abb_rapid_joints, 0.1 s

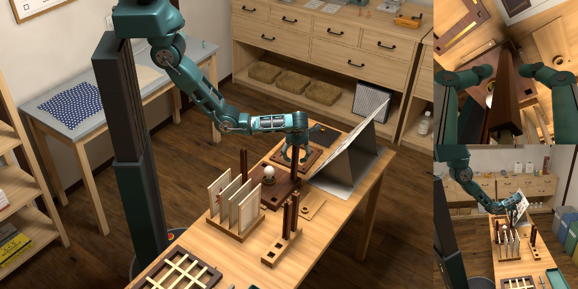R joints 6 28 70 40 -96 96, 543 26 165, 0 0 -100, -11 -99 0, 42, tips 0 -29 153, 25 15 152, -26 15 153. Torso joints 841. Base. Camera 342 -1400 1407, -6 77 -63, 100 4 -5
MoveAbsJ [5.6,28.4,70.1,40.4,-96.2,95.8], vmax, fine, tool0;
g_MoveTo 42.4;
Set_thumb [0.0,-29.5,152.6];
Set_index [25.4,14.7,152.2];
Set_middle [-25.7,14.9,152.9];
Set_torso [840.9];
Set_base [0.0,0.0,0.0];

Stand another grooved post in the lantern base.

MoveAbsJ [5.6,29.1,77.2,41.2,-102.2,101.0], vmax, fine, tool0;
g_MoveTo 42.2;
Set_thumb [0.0,-29.6,152.6];
Set_index [24.7,14.6,152.1];
Set_middle [-25.7,15.0,153.0];
